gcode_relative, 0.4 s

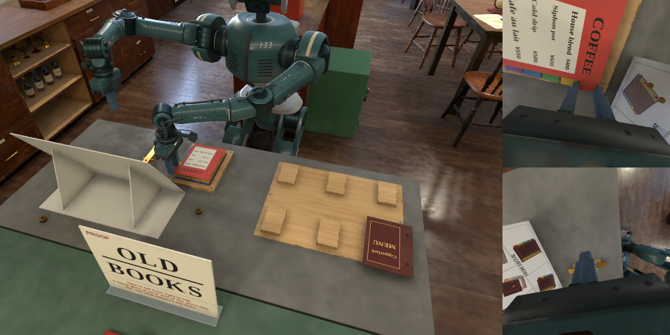R 467 -370 173, -1 0 -100, -99 -14 1, 0. L 529 -100 35, 0 0 -100, 99 16 0, 29. Base. Camera 1203 509 820, -67 -31 -67, -42 91 1

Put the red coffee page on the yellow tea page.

T2 G91 G1 X0.6 Y-0.2 Z-1.3 A0.0 B0.0 C0.0 S39.8
